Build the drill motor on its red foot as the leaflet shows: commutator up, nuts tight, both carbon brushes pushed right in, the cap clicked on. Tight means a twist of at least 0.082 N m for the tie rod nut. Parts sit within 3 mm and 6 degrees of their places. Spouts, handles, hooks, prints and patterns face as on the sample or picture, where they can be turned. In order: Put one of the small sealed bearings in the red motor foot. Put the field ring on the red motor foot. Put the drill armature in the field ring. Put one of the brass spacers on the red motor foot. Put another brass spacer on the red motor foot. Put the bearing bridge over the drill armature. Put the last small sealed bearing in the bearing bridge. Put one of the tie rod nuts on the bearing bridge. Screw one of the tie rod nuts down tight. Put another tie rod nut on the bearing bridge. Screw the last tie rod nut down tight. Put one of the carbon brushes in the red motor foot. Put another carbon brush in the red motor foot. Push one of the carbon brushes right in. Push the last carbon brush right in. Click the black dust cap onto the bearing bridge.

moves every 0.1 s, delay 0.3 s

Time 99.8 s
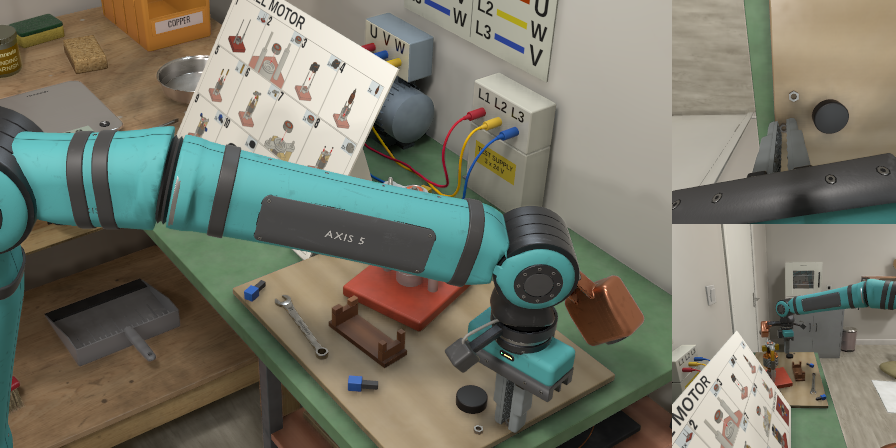C535 R550712453500600500427500569009

R494460515500487500500
R491455526500482500500
R488454534500479500500
R486456542500478500500
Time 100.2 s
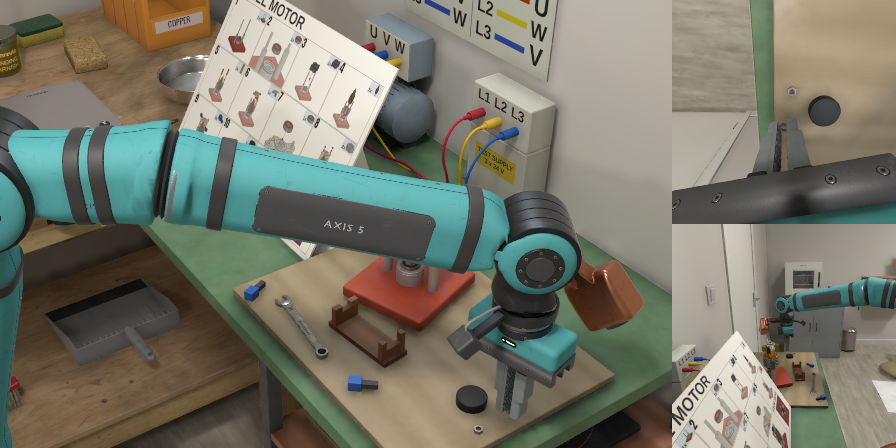C535 R549707454500600500424500565009

R485459545500478500500
R484463548500478500500
R483465549500478500500
R483466550501478500500
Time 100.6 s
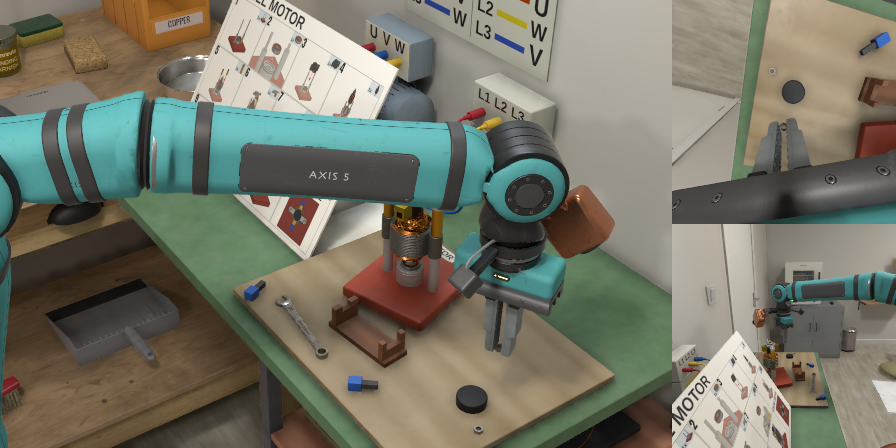C535 R546692466500600500411500545009

R483467551501478500500
R483469552501478501500
R483471552500478501500
R483474550500479500500
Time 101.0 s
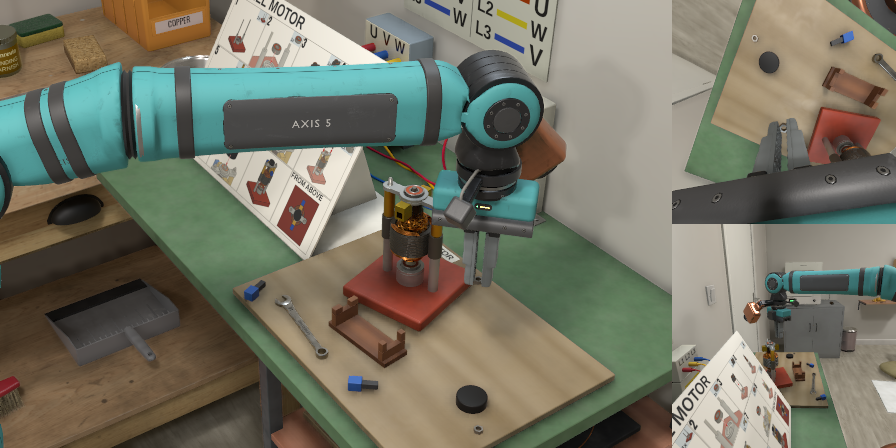C535 R540680482501600500402501521009

R484477546500481500500
R487483538501485500500
R489490530501488500500
R493500520501492500500
